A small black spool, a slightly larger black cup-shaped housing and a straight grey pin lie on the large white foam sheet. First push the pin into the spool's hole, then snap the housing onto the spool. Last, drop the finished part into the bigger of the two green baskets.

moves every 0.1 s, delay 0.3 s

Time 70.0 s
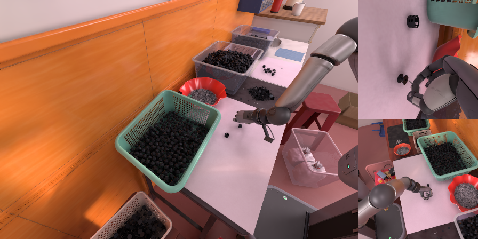C546 R572631375525578558406506532000t515533590i516542591m506537553r492536547e624536366

R499501497517498490500
R498500497517499490500
R499501497516499491500e482516485
R499501497513499493500e486515495
R499500498509499495500
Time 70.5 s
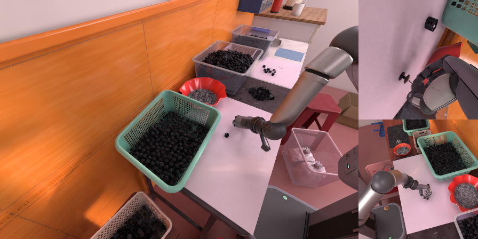C546 R572630374534555577406512533000t515533590i516542591m506537553r492536547e614539354

R500500499505499497500e495507501
hold
hold
hold
hold
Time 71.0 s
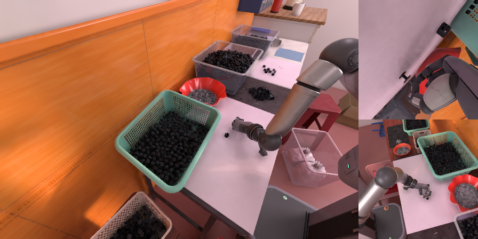C546 R571630373538536585407517534000t515533590i516542591m506537553r492536547e608544350

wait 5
R500500500
hold
hold
R500500500
hold
hold
hold
hold
R500500499
hold
R500501499e499503504
R500502499e499505507
R501504499e498507509
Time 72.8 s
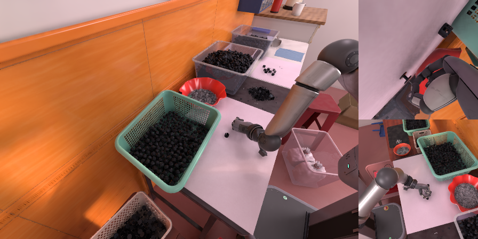C546 R571630374538535586407517534000t515533590i516542591m506537553r492536547e607545351

R501504499e498507509
Rt500506497i501495497m500501499r500500499e499506506
R500502499t501507496i501494496
Rt502509495i502493495
Rt502510495i501491495
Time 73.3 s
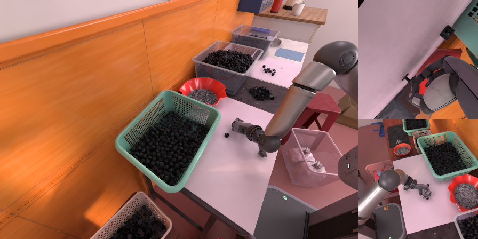C546 R571632373537535586407517534000t515533590i516542591m506537553r492536547e607547353

Rt503511494i501490494
Rt502507496i501493496
Rt502505497i501495497
Rt502504498i501496498
Rt500502499i499499499
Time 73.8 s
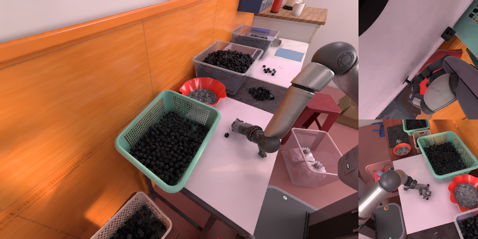C546 R571632373538536586407517534000t514533590i516542592m506538553r492536547e607547354

Rt499499500i499501500
Rt499498500i499502501
Rt499496500i499504501
Rt500495500i499505501
Rt500494500i498511499m500499504r500499504
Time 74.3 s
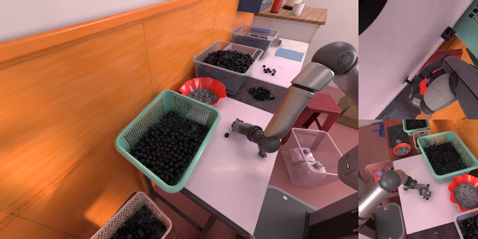C546 R571632373538536586407517534000t514533590i516542592m506538553r492536547e607547354

Rt501497500i498511499m500498506r500497505
Ri499506499m499499507r500498506
Ri500501500m499500506r500499505
Ri500498500r500500504
Rm500500502
